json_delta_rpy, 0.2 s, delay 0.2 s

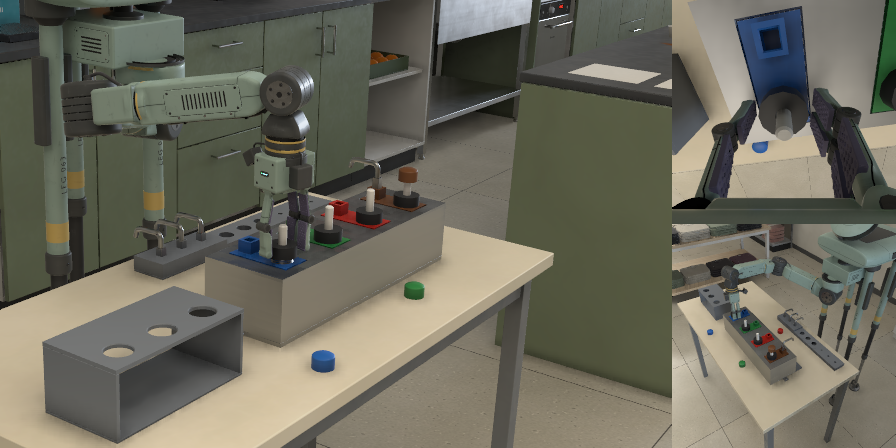R 732 -244 147, 0 0 -100, 17 99 0, 58. Base. Camera 1715 -1606 753, -51 79 -32, 83 56 5

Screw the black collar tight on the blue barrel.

{"arm": {"rotation": {"roll": 0.0, "pitch": 0.0, "yaw": -7.1}, "grip": 0.32}}
